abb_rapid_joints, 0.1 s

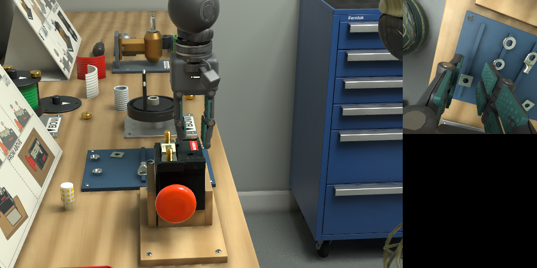R joints 155 -1 6 116 -3 -39 -60, 652 -171 66, 0 0 -100, 92 -39 0, 30. Torso joints 523. Camera 1191 810 525, -46 -81 -38, -87 49 0
MoveAbsJ [155.0,-0.6,5.5,115.9,-2.7,-39.2,-59.7], vmax, fine, tool0;
g_MoveTo 29.7;
Set_torso [523.1];

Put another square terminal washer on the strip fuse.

MoveAbsJ [155.0,-0.1,5.1,116.5,-3.0,-38.6,-60.0], vmax, fine, tool0;
